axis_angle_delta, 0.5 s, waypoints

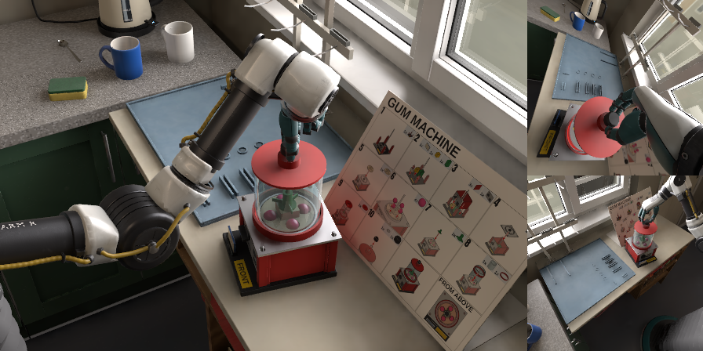R 635 -235 281, -1 3 -100, 70 71 1, 28, tips 15 25 125, 24 68 126, 6 68 126, -10 40 66, -22 39 60. Base. Camera 17 -832 969, 51 55 -66, 73 -68 0

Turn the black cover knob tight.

position: 0.0 0.0 0.0; rotation: 0.04 0.09 -1.00 0.8; gripper: 0.9; thumb: 0.1 1.3 -0.3; index: -0.1 -0.7 -0.1; middle: 0.0 -0.7 -0.2; ring: 0.0 0.0 -0.3; little: 0.1 0.0 -0.3
base: 0.0 0.0 0.0
